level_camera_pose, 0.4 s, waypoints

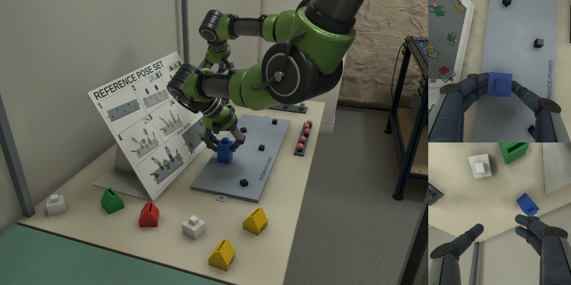R -26 422 1278, -33 92 22, -71 -9 -70, 54, tips 0 -36 145, 12 35 147, -12 35 147. L 28 487 898, 13 91 39, 95 1 -33, 31, tips 0 24 145, 12 -23 146, -12 -24 146. Base. Camera 550, 0 47 88, 100 0 0
R494606570467592522429491430054t500500500i500500500m500500500 L507622475513591539595501467031t500500500i500500500m500500500 B500500500

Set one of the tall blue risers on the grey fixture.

Ri500501500m500501500 L507623475513591539594501467029t500501500
